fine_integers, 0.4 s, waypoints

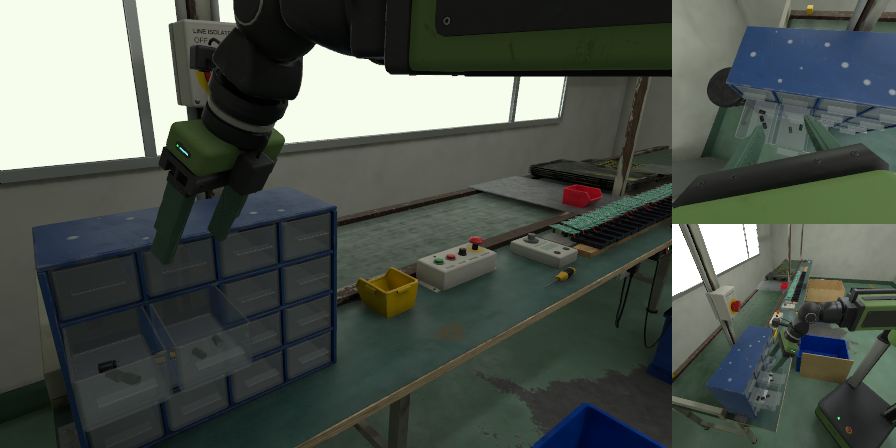R 631 -319 324, 49 -18 -85, -36 -93 0, 68. Camera 401 89 493, 16 -93 -33, -99 -17 0
63104,-31890,32376,28863,-5412,8112,6757

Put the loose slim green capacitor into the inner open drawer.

62392,-31489,32350,28871,-5414,8097,6977
